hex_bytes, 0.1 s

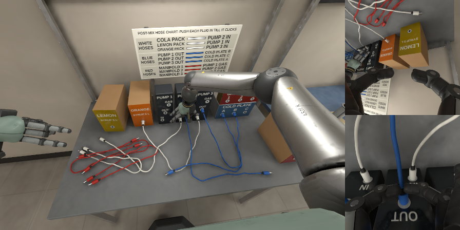R 77 638 561, -1 97 24, -99 2 -14, 2, tips 0 -11 128, 23 88 140, 0 9 131, -23 84 143. L -440 406 307, 32 74 59, -88 1 47, 26, tips 0 23 129, 23 -102 129, 0 -21 131, -23 -96 135. Base. Camera 741, 0 74 67, 100 0 0

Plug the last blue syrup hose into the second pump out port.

7E07FB7FE800800800FFF80081C7E38008008008007E67C9800800800800800800800800800CBD8008008008008008008008008008008008007FC800800
